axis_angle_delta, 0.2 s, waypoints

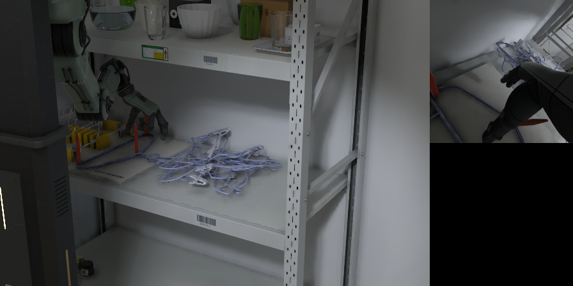R 729 167 78, 5 11 -99, 26 -96 -9, 115, tips 19 -13 148, 31 125 149, 8 125 150, -14 49 79. Base. Camera -1274 -1101 901, 84 41 -35, 44 -90 -1

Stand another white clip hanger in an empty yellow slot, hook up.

position: 0.0 -0.8 0.1; rotation: -0.87 -0.42 -0.24 1.0; gripper: 10.7; thumb: 0.0 0.7 0.1; index: 0.0 -0.9 0.1; middle: 0.0 -0.6 0.0; ring: 0.0 0.0 0.0
base: 0.0 0.0 0.0
